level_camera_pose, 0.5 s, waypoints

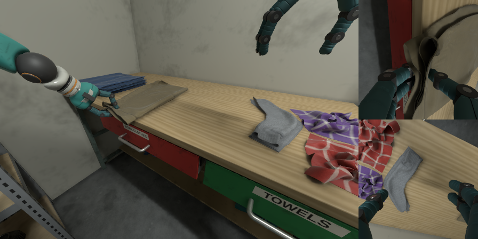R 231 0 298, 3 98 17, -99 0 17, 99, tips 0 -59 145, 12 58 147, -12 57 147. L -272 230 467, 36 77 53, 44 -64 63, 5, tips 0 22 146, 12 1 146, -12 -1 147. Base. Head 35 30. Camera 1061, 0 50 87, 100 0 0
R558500324503598517401500517099t500500500i500500500m500500500 L432557367536577553544436563005t500500500i500500500m500500500 B500500500 E500500

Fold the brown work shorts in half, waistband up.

L432558367536577553544436563000t500466484i500521487m500523486
